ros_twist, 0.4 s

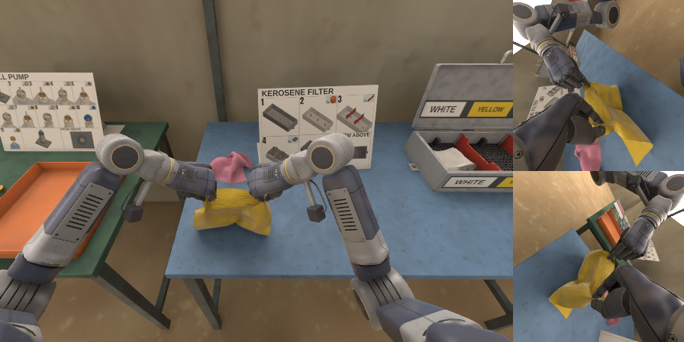R 482 -20 146, 33 0 -94, 0 100 0, 0, tips 14 38 125, 17 51 126, 7 45 63, -10 43 56, -22 42 51. L 483 132 146, 33 -1 -94, 0 100 -1, 0, tips 15 -43 124, 16 -57 126, 7 -45 63, -10 -43 56, -22 -42 51. Base. Head 0 45. Camera 115 1 616, 70 0 -71, 0 -100 0

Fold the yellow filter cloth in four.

right_twist: {linear: {x: -0.064, y: -0.001, z: -0.062}, angular: {x: -0.01, y: 0.11, z: 0.00}}
right_gripper: {position: 0.001}
right_thumb: {thumb_x: 0.000, thumb_y: 0.000, thumb_z: 0.000}
right_index: {index_x: 0.000, index_y: 0.000, index_z: 0.000}
right_middle: {middle_x: 0.000, middle_y: 0.000, middle_z: 0.000}
right_ring: {ring_x: 0.000, ring_y: 0.000, ring_z: 0.000}
right_little: {little_x: 0.000, little_y: 0.000, little_z: 0.000}
left_twist: {linear: {x: -0.062, y: -0.003, z: -0.063}, angular: {x: 0.01, y: 0.10, z: 0.00}}
left_gripper: {position: 0.000}
left_thumb: {thumb_x: 0.000, thumb_y: 0.000, thumb_z: 0.000}
left_index: {index_x: 0.000, index_y: 0.000, index_z: 0.000}
left_middle: {middle_x: 0.000, middle_y: 0.000, middle_z: 0.000}
left_ring: {ring_x: 0.000, ring_y: 0.000, ring_z: 0.000}
left_little: {little_x: 0.000, little_y: 0.000, little_z: 0.000}
cmd_vel: {linear: {x: 0.000, y: 0.000}, angular: {z: 0.000}}
head: {pan: 0.00, tilt: 0.00}
